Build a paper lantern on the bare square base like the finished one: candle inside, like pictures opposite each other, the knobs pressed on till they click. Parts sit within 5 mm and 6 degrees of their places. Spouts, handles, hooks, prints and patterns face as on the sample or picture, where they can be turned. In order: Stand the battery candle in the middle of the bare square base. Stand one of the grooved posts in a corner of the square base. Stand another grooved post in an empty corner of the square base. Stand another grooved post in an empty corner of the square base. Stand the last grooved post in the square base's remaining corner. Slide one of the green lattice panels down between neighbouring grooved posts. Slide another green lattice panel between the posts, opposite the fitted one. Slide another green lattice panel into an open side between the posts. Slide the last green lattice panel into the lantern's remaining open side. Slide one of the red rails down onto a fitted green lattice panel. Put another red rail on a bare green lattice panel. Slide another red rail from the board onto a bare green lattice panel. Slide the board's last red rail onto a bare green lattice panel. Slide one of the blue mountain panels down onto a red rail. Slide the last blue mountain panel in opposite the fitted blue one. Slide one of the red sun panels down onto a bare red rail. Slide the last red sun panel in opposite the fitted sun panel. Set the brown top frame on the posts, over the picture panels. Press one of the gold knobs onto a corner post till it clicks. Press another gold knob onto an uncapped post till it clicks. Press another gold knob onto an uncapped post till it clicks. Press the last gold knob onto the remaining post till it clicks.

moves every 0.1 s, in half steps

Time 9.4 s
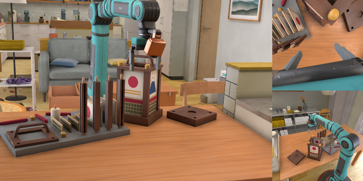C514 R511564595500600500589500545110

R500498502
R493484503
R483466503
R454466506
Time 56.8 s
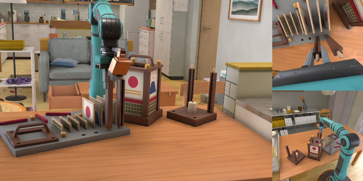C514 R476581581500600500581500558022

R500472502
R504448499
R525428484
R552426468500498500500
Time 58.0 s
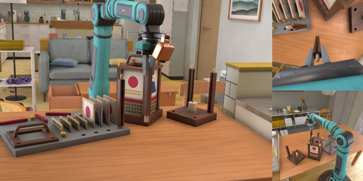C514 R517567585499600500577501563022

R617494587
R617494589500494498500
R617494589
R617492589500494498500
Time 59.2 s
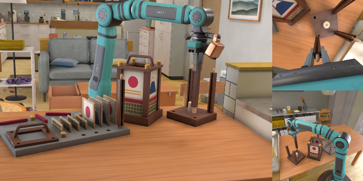C514 R572569624500600500572500570022

R512532512
hold
hold
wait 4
R494496499
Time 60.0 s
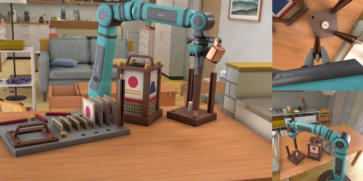C514 R573572625500600500572500570022

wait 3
R498498502
hold
hold
R498500502
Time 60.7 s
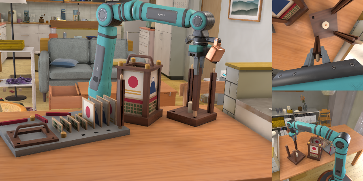C514 R572572624500600500572500570022

R498504502498498500500
R498508502
R498510502
R498512502
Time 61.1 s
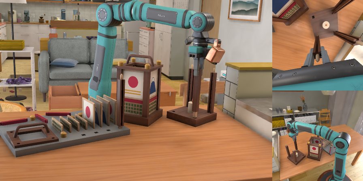C514 R572574624500600500571500570022

R498512502
R498512502
R498512500
R498514500
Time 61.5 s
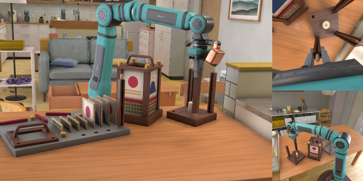C514 R572576625500600499571500570022

R498516500
R498516502
R498516502
R498516502
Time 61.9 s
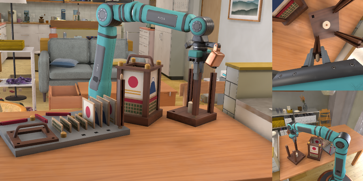C514 R572578624500600499571500570022

R498516500
R498516500
R498516500
R498516502
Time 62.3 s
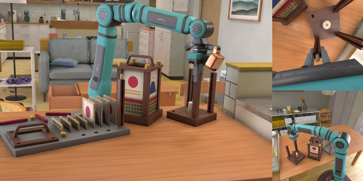C514 R572581624500600500571500570022

R496516501
R496514501
hold
hold
R498508500
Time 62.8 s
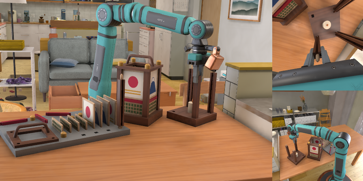C514 R572581625500600499571500570022

R498502500500500500514
hold
R498500502
hold
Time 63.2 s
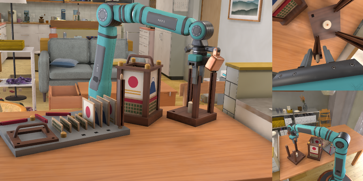C514 R572582624500600500571500570036

hold
hold
hold
R498474502
R496448501
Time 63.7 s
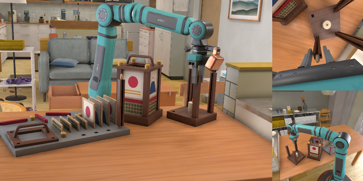C514 R572581624500600499571500570036

R494412499
R483394495500502500500
R452404482500504500500
R416430467500506500500
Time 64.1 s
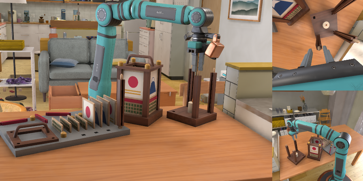C514 R570566624500600499572500570036

R386460454500508500500
R373478448500508500500
R369488447500508500500
R369492445500508502500
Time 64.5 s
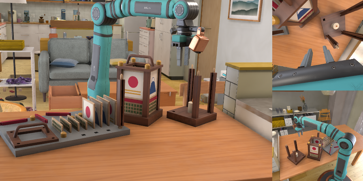C514 R551561615501600500575500566036

R369492445500508502500
R367492445500508502500
R367492445500510500500
R367492447498510500500
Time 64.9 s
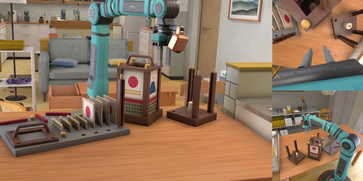C514 R529560606501600500578499563036

R369492447498510502500
R369494445500508502500
R369494445500508502500
R371496445500508502500
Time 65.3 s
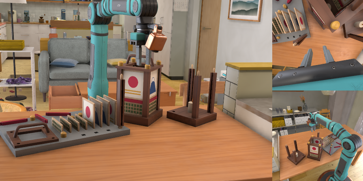C514 R507559597501600500581499558036

R381506451500508502500
R397518460500506502500
R430534472
R460540485
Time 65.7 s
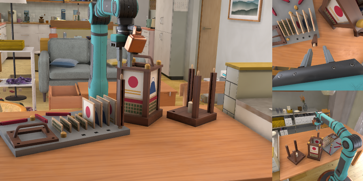C514 R489562590501600500583499555036

R485532493
hold
hold
hold
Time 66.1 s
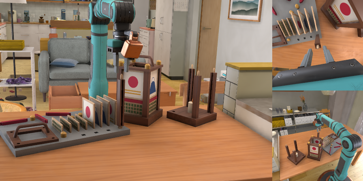C514 R487566589500600500583500555036

hold
hold
hold
R501498504
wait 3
R500516502
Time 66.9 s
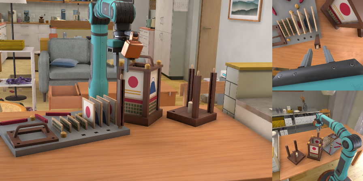C514 R488566589500600500583500555036

R500534502
R500556502500502500500
R500564502
R500564502
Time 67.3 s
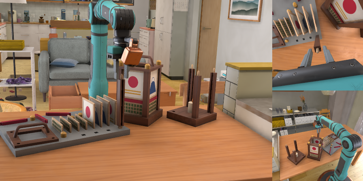C514 R488574589500600500584500555036

R500552502
R500532502
hold
hold
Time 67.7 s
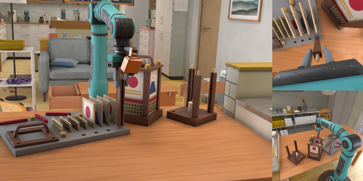C514 R488581589500600500584500555036

hold
R500498502
hold
R500498502498500500464
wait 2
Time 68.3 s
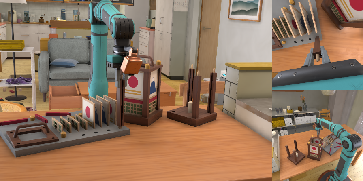C514 R488581589500600499584500555022

hold
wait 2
R500474502
R505450505
R526428515500498500500
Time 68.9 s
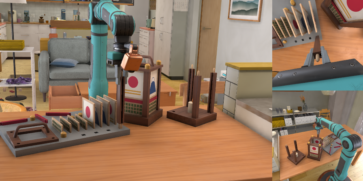C514 R488577589500600499584500554022

R552424529500496500500
R586442545500494500500
R608466557500492500500
R621482565502492500500
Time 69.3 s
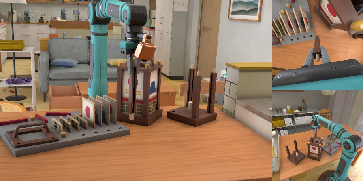C514 R502568596499600499582501558022

R622490570502492498500
R619492577500492498500
R615492585500490498500
R608492594500490498500
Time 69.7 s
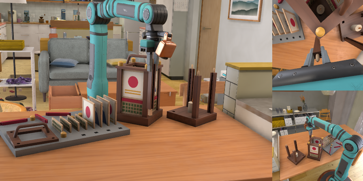C514 R522567609500600499579501562022

R600492600500490498500
R593492609500492498500
R584492616500492498500
R577492621502492498500
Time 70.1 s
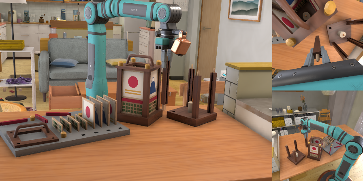C514 R538566626500600499575501566022

R573496620502492498500
R564506612502492500500
R554518597500494500500
R537534567
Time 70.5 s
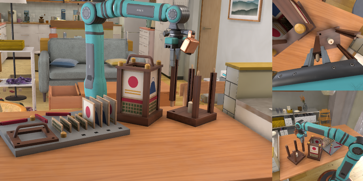C514 R549567644499600499573501569022

R520540538500498498500
R507532517
hold
hold
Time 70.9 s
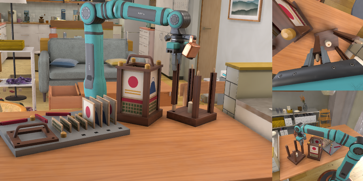C514 R551572647500600499572500569022

hold
hold
hold
hold
R496498499
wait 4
R500502502500498500500
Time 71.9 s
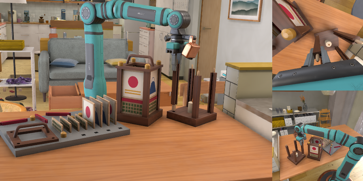C514 R550572647500600499572500569022

R500506502
R500510502
R498512502
R498512502
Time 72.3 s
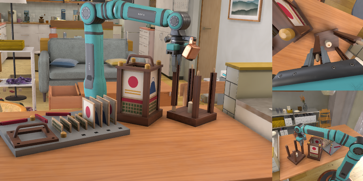C514 R550574647500600500572500570022

R498512500
R498512500
R498514500
R498516502
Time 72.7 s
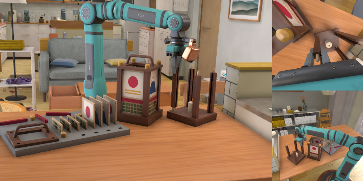C514 R550576647500600500572500570022

R498516502
R498518502
R500518502
R500518502
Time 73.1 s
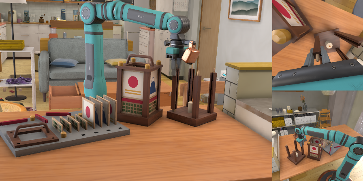C514 R550579647500600500572500570022

R500516500
R498516500
R498516500
R498516502
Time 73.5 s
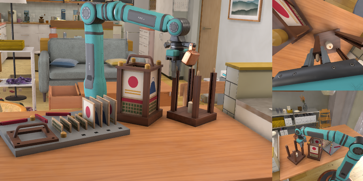C514 R550581647500600500572500570022

R498516502
hold
hold
hold
R498506500
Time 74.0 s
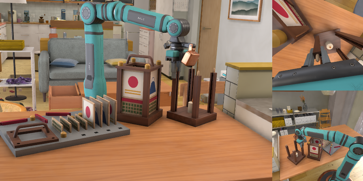C514 R550581647500600499572500570022

R498502500500500500514
R498500502
hold
R497494504500500500500
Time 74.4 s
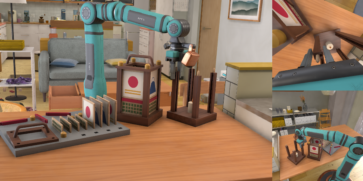C514 R550582647500600500572500570036

R500496502
hold
hold
hold
R498474502
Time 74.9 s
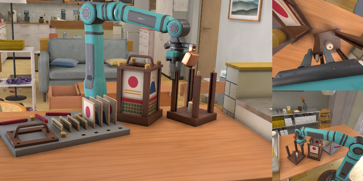C514 R551582647500600500572500570036

R496448499
R494412497
R487392492
R463398469500502500500
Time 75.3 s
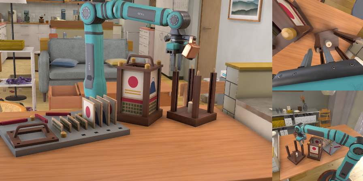C514 R550570646500600500572500570036

R434418444500504500500
R412442422500506500500
R399458414500506500500
R396468409500506502500
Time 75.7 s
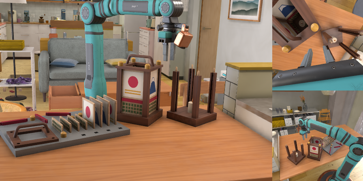C514 R538559635501600500573499568036

R394472409500506502482
R392478408500508502500
R390484410
R387498414500506502500
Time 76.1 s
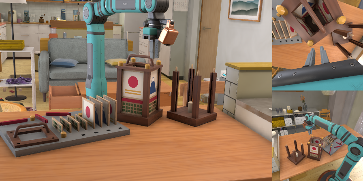C514 R520555620501600500576499565018

R384510417498506502500
R383524423498508502500
R383534427
R384546433500506502500
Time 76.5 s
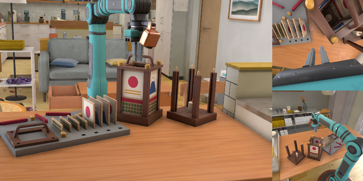C514 R501558607501600500578499562018

R385556440500506502500
R385566446500506502500
R387572450498506502500
R390580457
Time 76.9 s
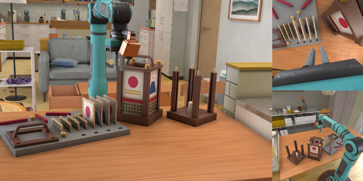C514 R482568597500600500580499559018

R391584459500506502500
R395588462
R395590464500506500500
R397590464
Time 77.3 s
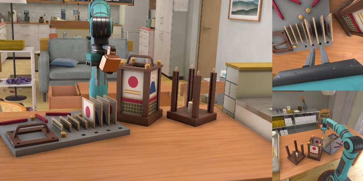C514 R464582590500600501582499557018

R396590466498506502500
R402592467
R412592471498504502500
R433590478
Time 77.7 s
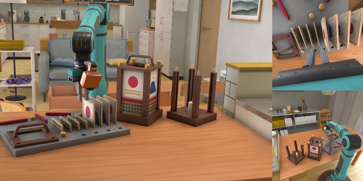C514 R448598584500600500584500555018

R454584486500502502500
R477572494
R488560498
R498536502
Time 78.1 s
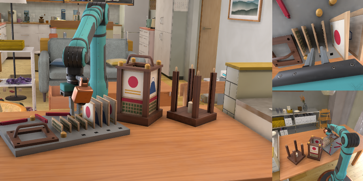C514 R442611582500600500584500554018

hold
R502504502
hold
hold
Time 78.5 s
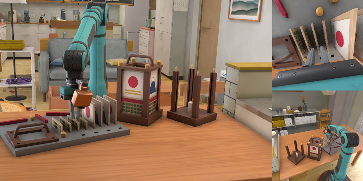C514 R442613582500600500584500554018

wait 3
R502496502
hold
hold
R503508505500500498500
R503520507
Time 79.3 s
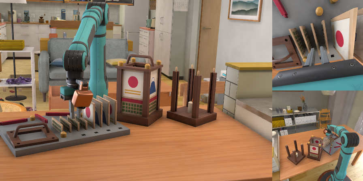C514 R442614583500600500584500554018

R503528507
R501526504500500498500
R502518502
hold
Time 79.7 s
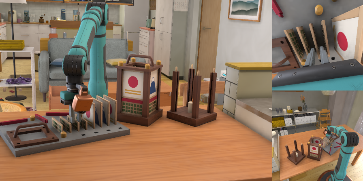C514 R442619583501600500584499554018

hold
hold
hold
R500498502500500500495
hold
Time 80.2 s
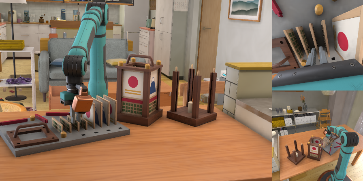C514 R442619583501600500584499554013

R500498502500500500496
hold
R502496502500500500497
hold
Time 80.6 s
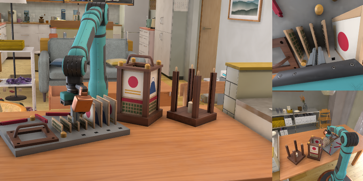C514 R442619583501600501584499554006

hold
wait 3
R500474502
R500446502
R502410502
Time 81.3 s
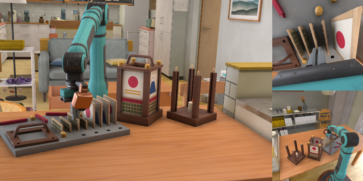C514 R442614583501600501584499554005

R506384503
R517368505
R531364507
R555370511500498500500
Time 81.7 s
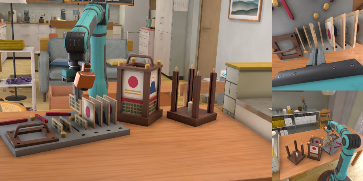C514 R445593583501600500584499554005

R575380515
R596394519500496500500
R608408521500496500500
R616418522500496500500
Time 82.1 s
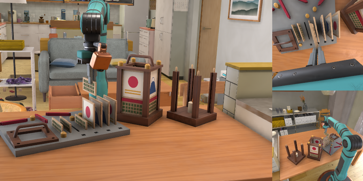C514 R461576586500600500583499556005

R620420521500496500500
R622422521
R622422523500496500500
R622424525500496498500
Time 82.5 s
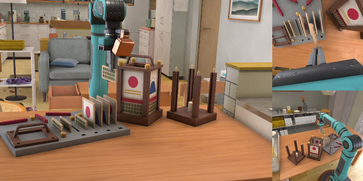C514 R481563589500600500582500558005

R624424525500496498500
R623428529500496498500
R624434533500496500500
R625440540500496500500
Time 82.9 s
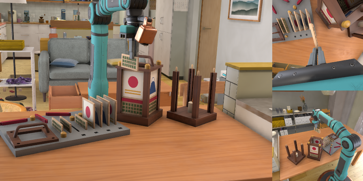C514 R502551593500600500580500560005

R626444544500494500500
R627450550
R626456556500494498500
R625464564
